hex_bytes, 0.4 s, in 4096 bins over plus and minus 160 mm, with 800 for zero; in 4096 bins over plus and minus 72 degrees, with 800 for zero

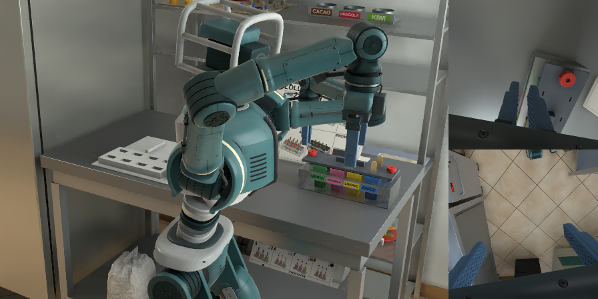R 260 438 1135, 0 100 0, 33 0 94, 110. L 288 740 1990, 1 100 0, 49 0 87, 14. Base. Camera 930, 1 36 93, 100 -2 0

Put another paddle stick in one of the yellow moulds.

800800800800800800000C7D6E6801800800800DF1800800800
